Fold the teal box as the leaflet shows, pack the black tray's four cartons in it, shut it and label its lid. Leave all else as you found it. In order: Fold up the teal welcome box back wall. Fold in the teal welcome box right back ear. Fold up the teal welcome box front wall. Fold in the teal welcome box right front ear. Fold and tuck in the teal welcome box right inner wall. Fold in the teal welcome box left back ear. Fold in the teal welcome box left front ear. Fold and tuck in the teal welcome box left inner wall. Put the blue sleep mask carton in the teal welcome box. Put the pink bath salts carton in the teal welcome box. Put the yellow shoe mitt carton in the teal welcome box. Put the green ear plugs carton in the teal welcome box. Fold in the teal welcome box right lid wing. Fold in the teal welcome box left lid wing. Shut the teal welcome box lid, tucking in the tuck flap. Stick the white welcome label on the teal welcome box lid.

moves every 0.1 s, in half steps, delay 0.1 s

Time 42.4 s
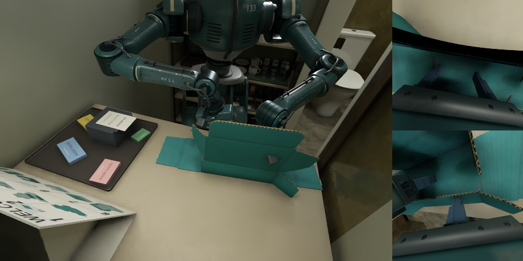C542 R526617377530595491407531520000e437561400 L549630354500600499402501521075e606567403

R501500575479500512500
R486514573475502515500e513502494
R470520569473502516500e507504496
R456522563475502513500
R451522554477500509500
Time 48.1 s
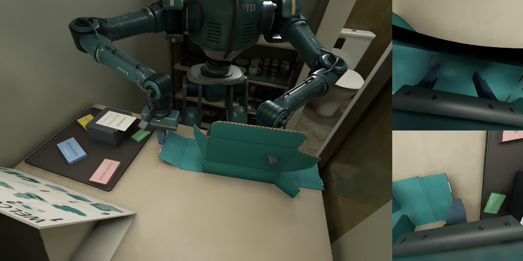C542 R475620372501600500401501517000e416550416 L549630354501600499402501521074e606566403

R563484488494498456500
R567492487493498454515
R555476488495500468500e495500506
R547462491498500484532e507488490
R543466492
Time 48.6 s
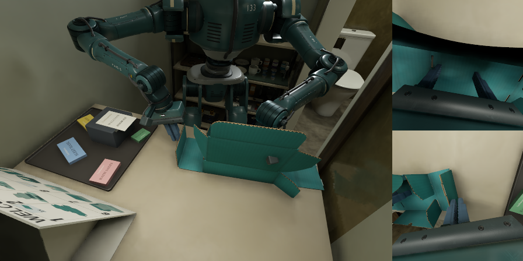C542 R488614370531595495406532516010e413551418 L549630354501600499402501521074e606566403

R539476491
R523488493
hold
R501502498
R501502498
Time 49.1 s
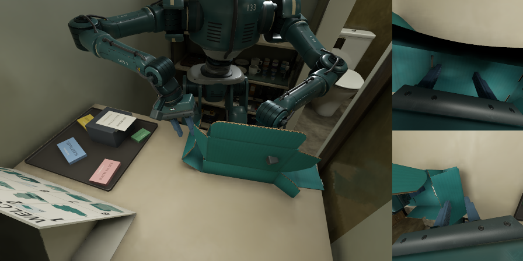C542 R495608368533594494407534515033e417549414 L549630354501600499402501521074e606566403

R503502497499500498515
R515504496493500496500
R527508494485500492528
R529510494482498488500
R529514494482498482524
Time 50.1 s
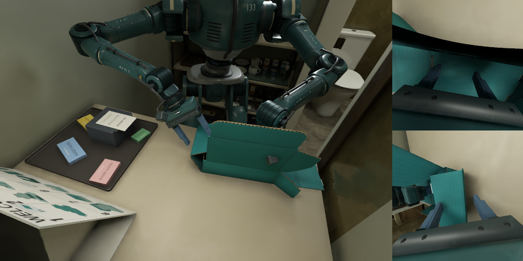C542 R508611365555578471418558500066e414556419 L549630354501600499402501521074e606566403

R548504484477502515496
R532504482481508526500
R520508484484512532500 L501520504
R509506487490508522500 L502482501502498501500
L504436501502496501500
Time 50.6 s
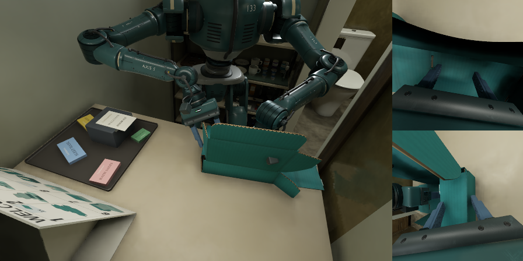C542 R516612362537582456408540497062e425557408 L550629354501600500402501521075e607566403

L504400505499494502500
L506400519494494502500
L512434551488496501500e558470514
L517468582484498502500e577488528
L519488601482500503500e576502534
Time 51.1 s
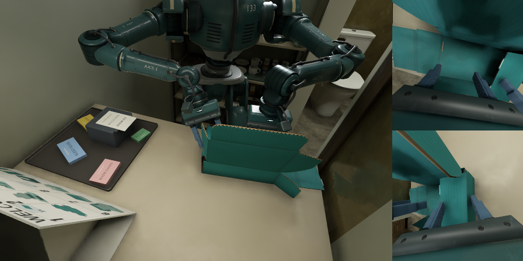C542 R516612362537582455408540497062e425556408 L552608364499600492401500517075e619558405

L517498603482500503500e569506536
L517510601482500503500
L515522589484500502500
L507544546490500503500
L499556498
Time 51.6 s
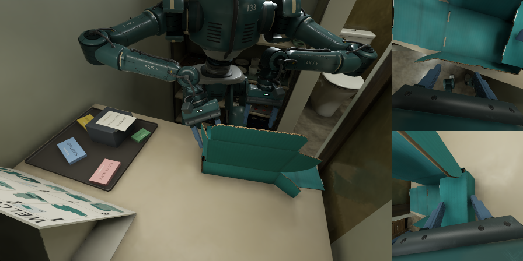C542 R516612362537582455408540497062e425556408 L556612387496597476401500517075e633562414

L494540471
L494516466
L495502476
hold
hold
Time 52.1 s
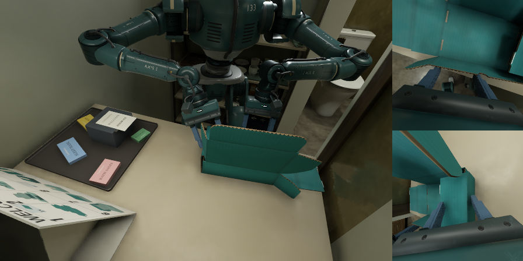C542 R516612362537582455408540497062e425556408 L555618381496597476401500517075e631564413

hold
R501510496497508518496 L501500498
R500518492491518534490 L503500495
R497522490488522539500 L504502493
R495524491490520536500 L502502493500502500500
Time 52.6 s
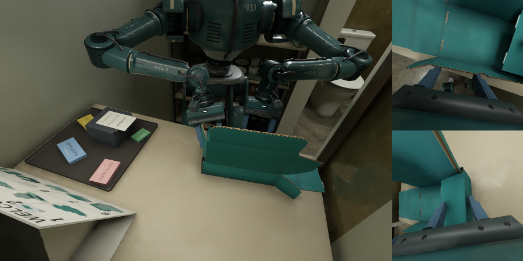C542 R515615361515584449402521505052e434557401 L555617380496597476401500517075e631564413

R496516495494512523500
hold
L500500500
hold
hold
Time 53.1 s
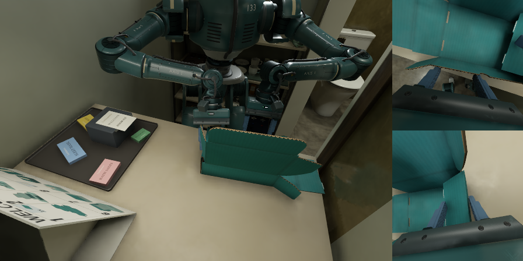C542 R515617360504584446401512510052e440558398 L556617379495597476402500518075e631564413

R495516497500510515491e529500485
R490530495498518528490e559506475
R491534496498520530490e564508475
R492532500499518527490e555512482
R492526502501512518490
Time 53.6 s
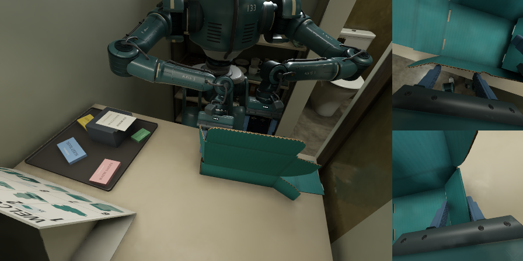C542 R514621359481581445403494523042e451559393 L556617380495597476402500518075e631564413

R490526503503506510490
R488524503502500501490
R488522503503494495490
R487520506502492491490
R485516506501490489490
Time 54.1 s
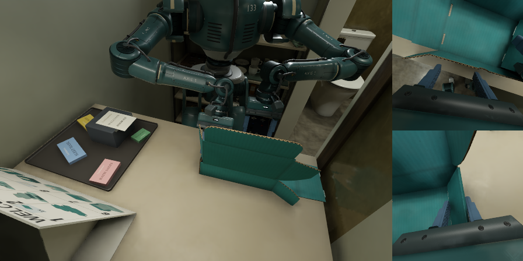C542 R513622360487581443402499521035e447560395 L556618380495597476402500518075e631564413

R487514504503490489490
R492512502502492493490
R494514502503500503490
R494514502505506509490
R496514501505506509490
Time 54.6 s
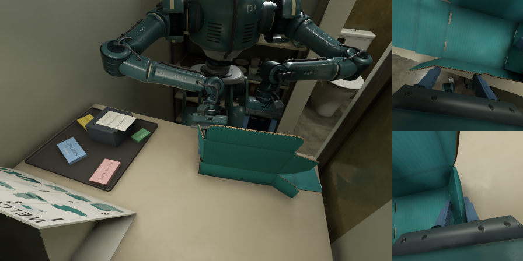C542 R511622360492581442402502517028e443560397 L556617380495597476402500518075e631564413

R496514501504502505490
R498514501502502501490
R498514501502502501490
R500512500502502501490
R500512500503500503490
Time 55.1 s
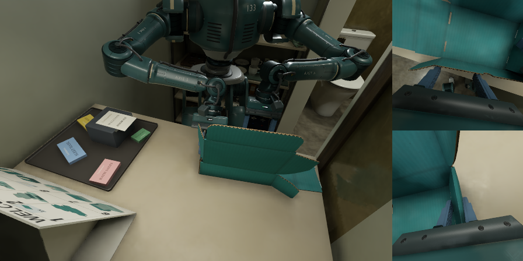C542 R511623360490581443402501518024e444560397 L555617380495597476402500518075e631564413

R500510500503500503490
R502510501502500501490
R502510501502502501490
R502508499502502501490
R500508500502500501490
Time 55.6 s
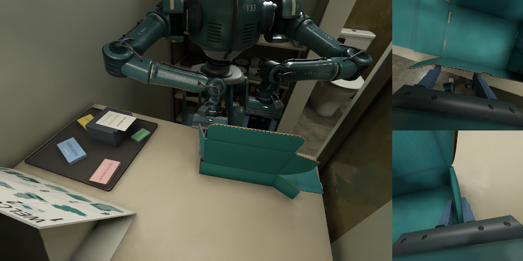C542 R511623360490582443402500519019e444560396 L556617380495597476402500518075e631564413

R500508500501498502491
R500506500501500502492
R502506499502500501492
R502506499502500501493
R502506499501500502493
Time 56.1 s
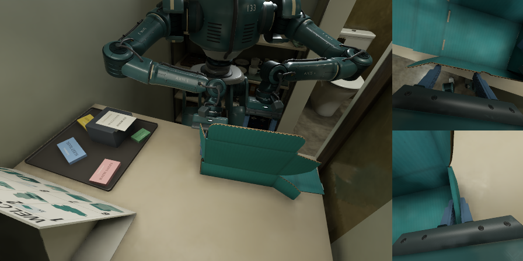C542 R511624360490582443402500519013e444560396 L556617379495597476402500518075e631564413

R502506501501500502494
R502504501501500502494
hold
R500504500
hold
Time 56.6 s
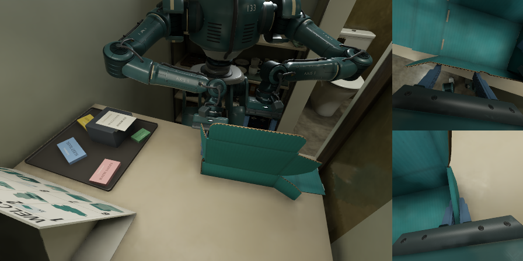C542 R511624360489582443402500519010e444561396 L556617379495597476402500518075e631564413

hold
hold
R502504499502498499495
hold
hold
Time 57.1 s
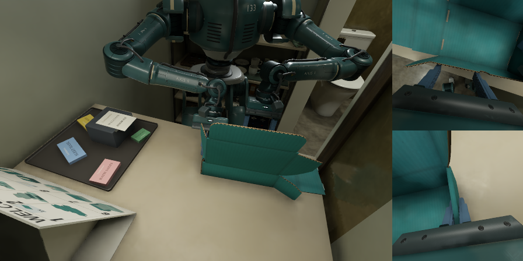C542 R511624360489582443402500519009e444561396 L556617379495597476402500518075e631564413

hold
R501514498502500499506 L500500494
R501524496 L504500491500502500500
R499532496e506510500 L501502489
R499536496e506510500 L501502489
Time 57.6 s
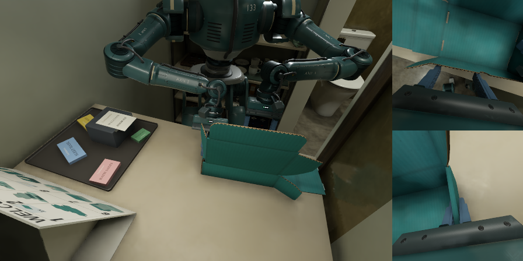C542 R511625360489581443402500519010e445561396 L556617379495597476402500519075e631564413

R499542498 L499502490
R499546498502498499514 L499502490
R499546498
R497540497499500502492
hold
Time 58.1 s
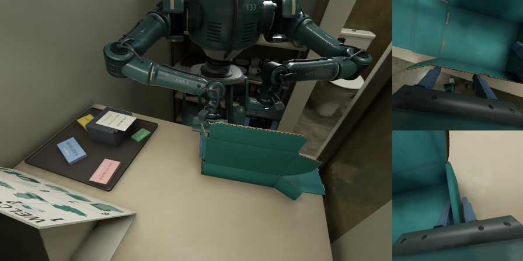C542 R511626360492584446402502518020e444561397 L556617378495597477402500519075e631564413

R494538493
hold
R496536493493500504500
hold
hold
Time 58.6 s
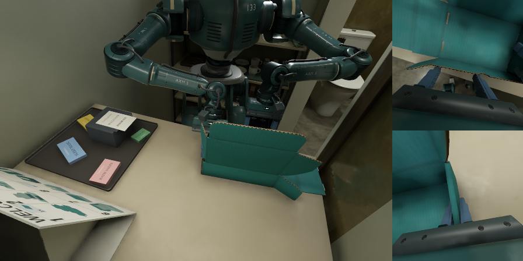C542 R511626360490584446402501519012e445561396 L556617378495597477402500519075e631564413

hold
hold
hold
hold
hold
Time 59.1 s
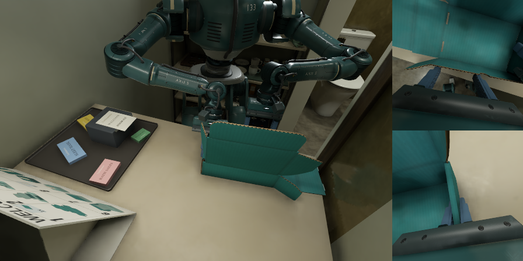C542 R511626360490584447402501519012e445561396 L556617378495597477402500519075e631564413

hold
hold
hold
R496528493 L500502492
R496518493 L500502492
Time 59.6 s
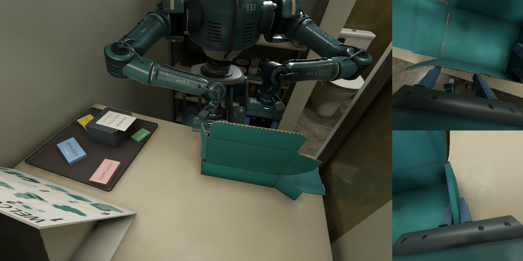C542 R511626360490584447402500519012e445561396 L556617377495597476402500519075e631564413

R496508493 L500502494
R496500493492500502496
R496498493
R499500496494498502495 L501500498
R499500496494498502495
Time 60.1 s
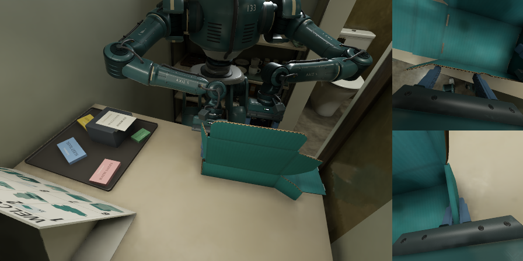C542 R511625360490583445402500519009e444561396 L556617376495597476402500519075e631564413

R499500498496500501497
R499506498
R499512498
R499520498
R499528498
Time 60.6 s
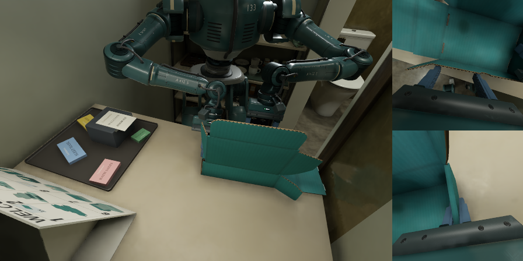C542 R511625360489583445402500519009e444561397 L556617376495597476402500519075e631564413

R500536500e510514499
R500540500496498501514
R500542500
R498540501
R496536499495500504489
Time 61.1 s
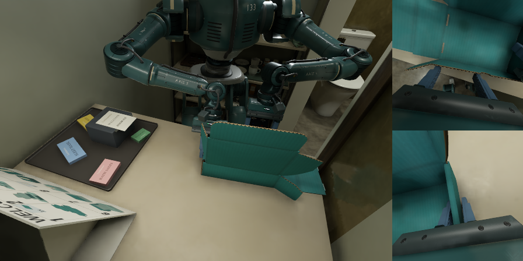C542 R511626360491584446402501518023e444561397 L556617377495597476402500519075e631564413

R496536499
L499502496
hold
hold
hold
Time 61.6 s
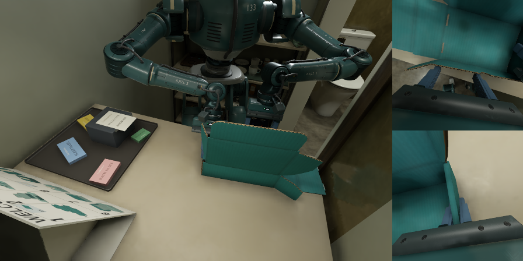C542 R511627360491584447402501518011e444561396 L556617377495597476402500519075e631564413

hold
hold
hold
L500504494
hold
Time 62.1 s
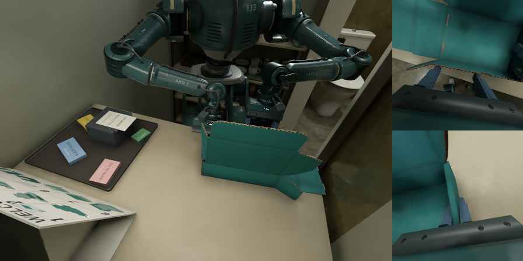C542 R511627360490584447402501519011e445561396 L556617377495597476402500518075e631564413

hold
hold
hold
hold
hold
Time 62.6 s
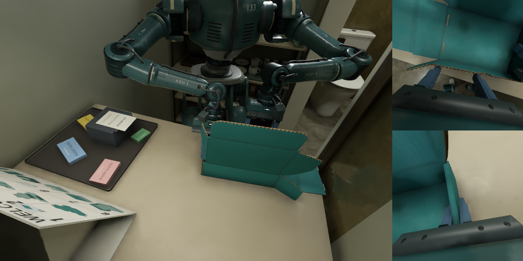C542 R511627360490584447402501519010e445561396 L556618377495597476402500518075e631564413

hold
R498518494 L500460494500502500482e500474494
R498504492490498503490 L500420494500502500465e501452489
R499502490 L499402496
R494504493 L498410499500500500469
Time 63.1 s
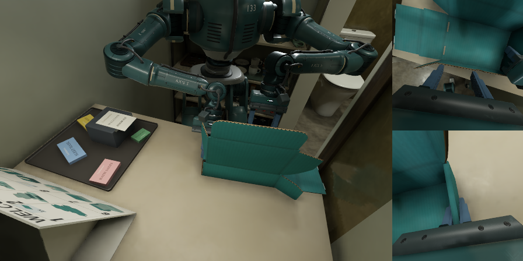C542 R511626359490584446402500518009e445561396 L556604376495597476402500519055e631556411

R473506508492502502500 L490450486502496506500
R448508523496504501500 L481496470502492514481
R436508531498506501500 L477516463503490518500
R435508533497506503500e449494527 L477516463503490518492
R437508535497506503500 L477516465502490516500
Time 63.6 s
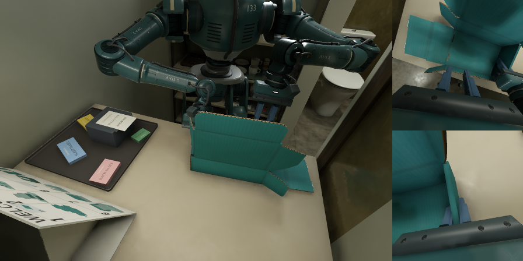C542 R499626365488583445402501522009e434560401 L551599369485596478401488512020e629557410

R437508535 L477516463501490516493
R435508533499504502500 L477516463501490516500
R435508533499506502500 L477514463503492518496
R435508533497506503500 L477516465503492518500
R437506535497506503500e453492545 L477516465501490516493
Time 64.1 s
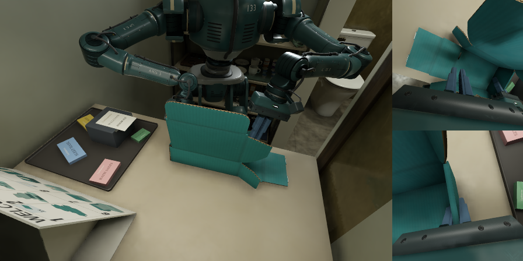C542 R483626375485583446404500527009e420559412 L545603359472594478404472503007e625562409

R435506535497506503500e454490549 L477514463501490516500
R440506532497506503500e456494550 L476514459504490520500
R462508519e475496530 L477526442510482535500
R485508506e491502511 L477534421516474549500
Re500504500 L478542409520472557500
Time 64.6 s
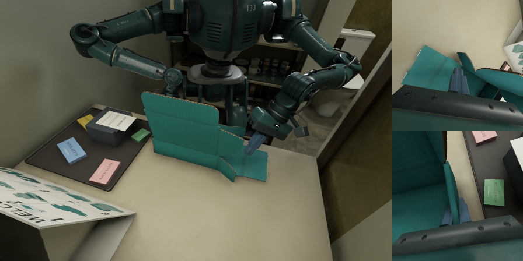C542 R472626381483583447405500531009e412556422 L539609345450584480416447486000e620570409

R496506499 L472542410522476554500
L466542426518484543500
L463542444515490531500
L458540470512496521500
L453534503507498510500
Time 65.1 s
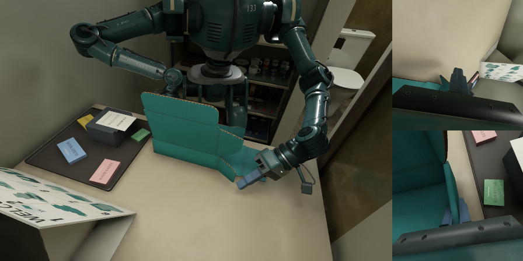C542 R472626381483583447405500531009e412556422 L531619328426566484442426466000e604578406

L459524518502498501500
L479510512
hold
hold
hold
hold
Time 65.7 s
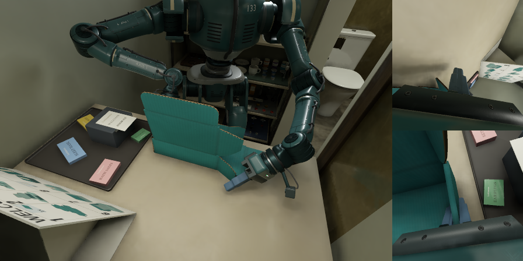C542 R472626381483583447405500531009e412556422 L524623330425564485444426464000e598581406

hold
L501500502
hold
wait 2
L514498527492504494500
L531498556484506488500e591514528
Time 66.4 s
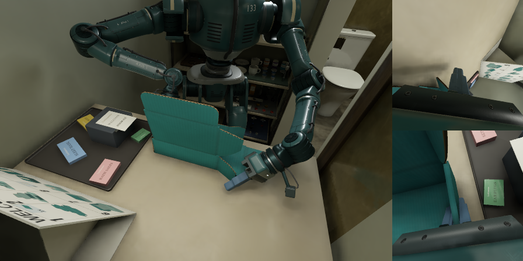C542 R472626381483583447405500531009e412556422 L525623333426565484442426466000e602582408

L535496571476510482500e602506535
L527496580468518476500
R497506497496498501500 L507496583459526466500
L492494579452532456500
L468494570458534454500
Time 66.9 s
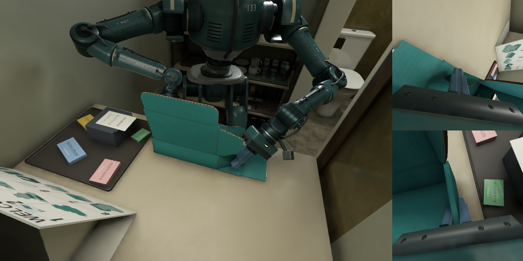C542 R472626381483583447405500531009e412556422 L531622353442576472420440503000e623580415

L447496555468532455500
L430500533483526463500
L421502508494520473500
L430504487501514481500
L443504477505510488500
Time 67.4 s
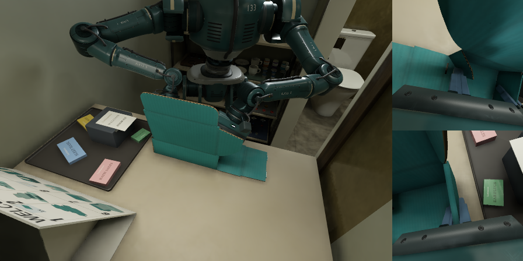C542 R472626381483583447405500531009e412556422 L514621359461587470410469529000e605575405

L465502479505506494500
L487500489501502498500
L522496512497496505500
L555490538497492511500e583506520
L583484543497492511500
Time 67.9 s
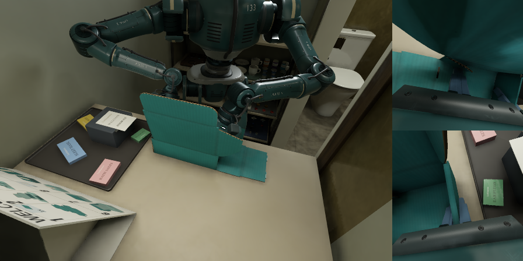C542 R472626381483583447405500531009e412556422 L515621361460587470410468529000e607574406

L597478533498494509500
L602480535502502499500
L603482545504514484500
L594488560504518478500e571464531
L584500574505514480500e567470537
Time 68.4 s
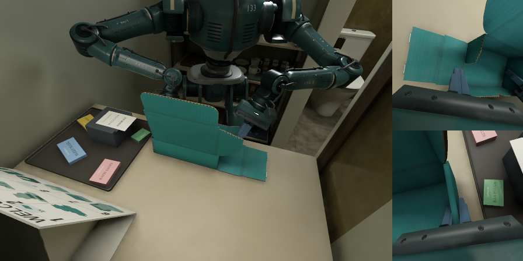C542 R472626381483583447405500531009e411556422 L541615373463589473410473534000e632570416

L568514585504508486500
L549524592502504493500
L511530580501500496500
L467530559
L459520532
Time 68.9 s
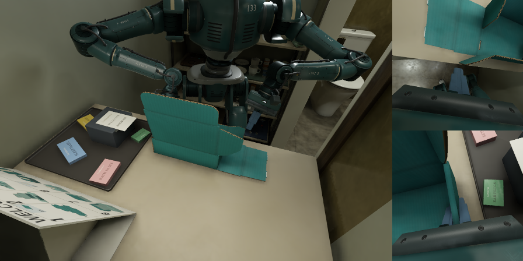C542 R472626381483583447405500531009e411556422 L550620393468591474409479536000e642570425

L481508512
hold
L500502500
L499502498
L490512480506500498500
